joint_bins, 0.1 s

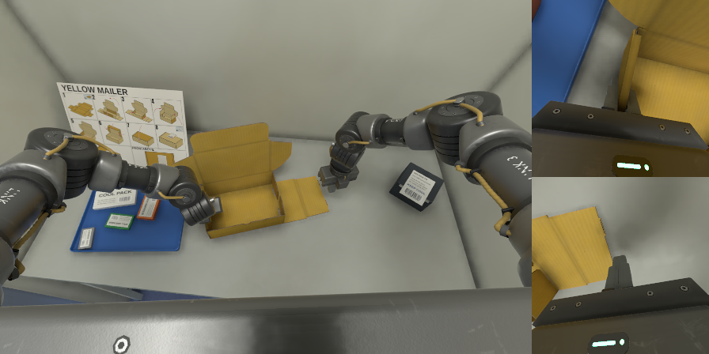R joints 70 18 -122 63 -48 -2 -51, 543 -242 49, 1 -1 -100, 19 -98 1, 0. L joints 63 18 -123 85 -39 -47 -17, 492 181 31, 42 9 -90, 19 -98 -1, 9. Torso joints 945. Base. Camera 116 -3 826, 53 -2 -85, -3 -100 0

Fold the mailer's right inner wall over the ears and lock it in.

128 128 128 128 128 128 128 10 128 128 128 128 128 128 128 15 128 128 128 128
